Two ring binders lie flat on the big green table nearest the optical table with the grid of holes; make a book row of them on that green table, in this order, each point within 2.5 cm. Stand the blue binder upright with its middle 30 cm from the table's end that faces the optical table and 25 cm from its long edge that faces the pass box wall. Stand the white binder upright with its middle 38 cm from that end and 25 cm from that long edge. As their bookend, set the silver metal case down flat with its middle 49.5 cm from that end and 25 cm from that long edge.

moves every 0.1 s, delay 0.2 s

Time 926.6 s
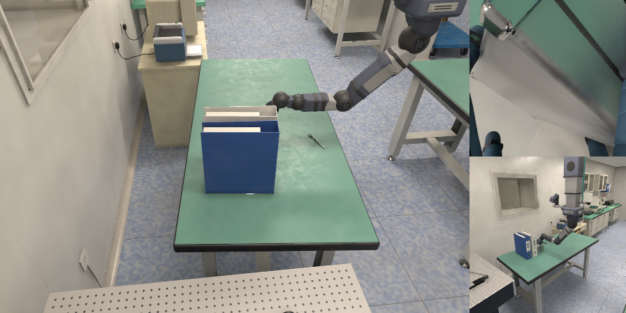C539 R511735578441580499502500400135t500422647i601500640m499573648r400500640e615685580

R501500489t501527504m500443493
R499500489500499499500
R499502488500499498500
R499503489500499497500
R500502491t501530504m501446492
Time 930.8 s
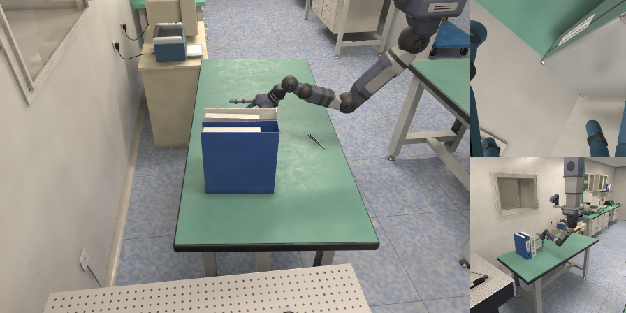C539 R514711591428569506492499400150t500416647i609500635m500582648r392500635e622689583

R504490510501502504500i503500497r497500497
R502496504i503500497r497500497
Rr497500498
hold
hold
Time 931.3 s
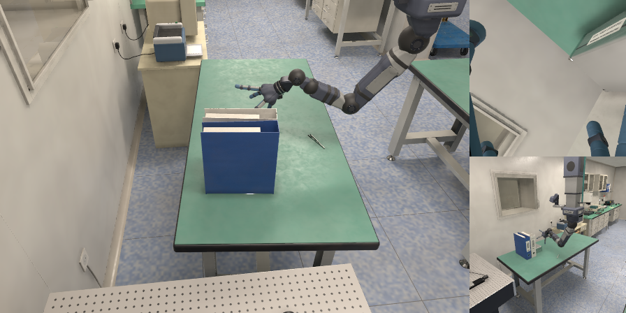C539 R517703600422562510487500401150t500416646i611500633m500583647r388500632e626692586

hold
Ri504500496
R501501500
hold
hold
hold
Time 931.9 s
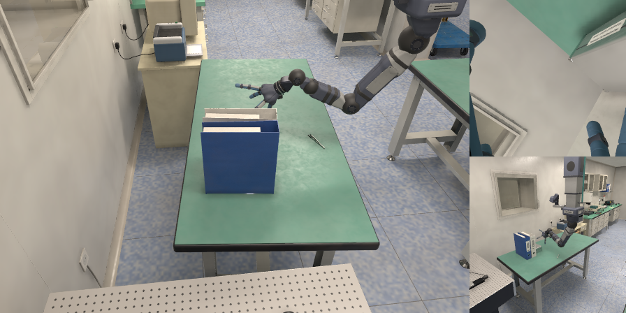C539 R517703600422562510487500401150t500416646i612500632m500583647r386500629e627692586

hold
hold
hold
hold
hold
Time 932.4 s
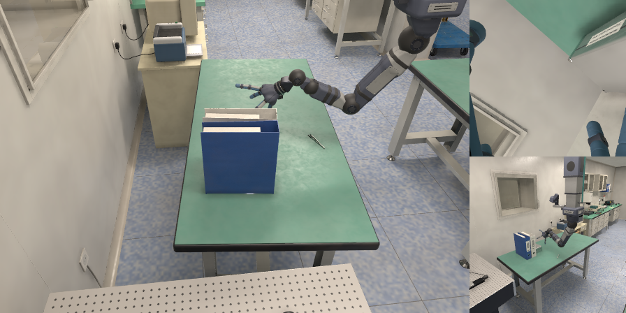C539 R517703600422562510487500401150t500416646i612500632m500583647r385500629e627692586

hold
hold
hold
hold
hold
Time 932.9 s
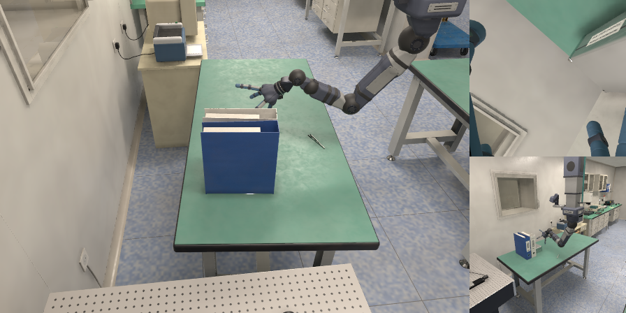C539 R517703600422562510487500401150t500416646i612500632m500583647r385500629e627692586

done
